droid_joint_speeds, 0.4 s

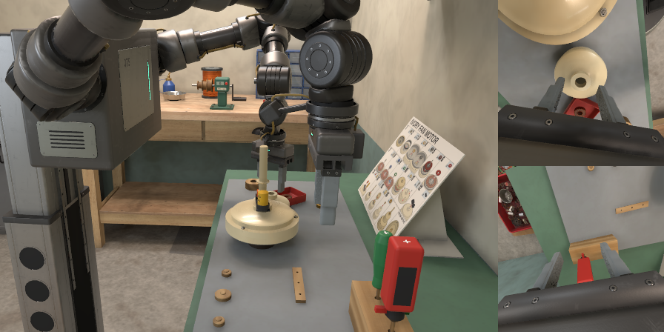R joints 127 42 -127 97 -77 25 137, 530 -376 288, 0 0 -100, -4 100 0, 64. L joints 108 17 -127 119 -55 1 -117, 441 156 112, 0 0 -100, -84 54 0, 54. Torso joints 751. Base. Camera 463 -956 539, -7 95 -32, 100 8 2

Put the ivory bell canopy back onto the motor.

[0.00, 0.00, 0.00, 0.01, 0.00, 0.00, 0.00, 0.41, -0.17, 0.04, 0.10, -0.05, -0.11, -0.11, -0.05, 0.51, 0.000, 0.000, 0.000, 0.000]
